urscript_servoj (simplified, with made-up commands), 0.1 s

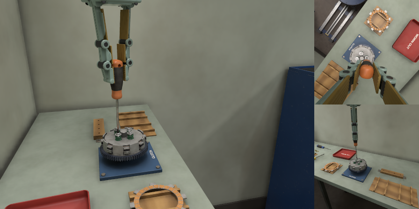R joints -1 32 99 0 48 -159, 796 9 271, 0 0 -100, 34 94 0, 31. Torso joints 153. Base. Camera 429 524 395, 42 -85 -32, -90 -44 0
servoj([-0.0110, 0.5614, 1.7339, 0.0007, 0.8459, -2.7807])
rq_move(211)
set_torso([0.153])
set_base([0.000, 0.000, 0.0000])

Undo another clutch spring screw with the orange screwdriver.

servoj([-0.0090, 0.5551, 1.7341, 0.0010, 0.8513, -2.8789])
rq_move(224)
